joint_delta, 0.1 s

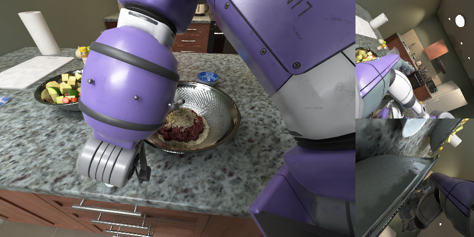R joints 156 9 -142 132 -116 115 -116, 442 -242 134, 8 -100 2, 98 7 -18, 84, tips 16 2 125, 21 106 124, 3 95 126, -14 121 117. L joints 90 34 -10 127 81 -65 111, 427 40 418, -12 -99 9, -99 13 9, 96, tips 15 12 123, 21 -106 124, 4 -106 125, -13 -107 122. Torso joints 385. Camera 165 -53 361, 58 -47 -67, -63 -78 0

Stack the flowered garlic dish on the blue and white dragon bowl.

R506510503503496494504485t499510501i500500500m501489500r500500500 L500500500500500500501500
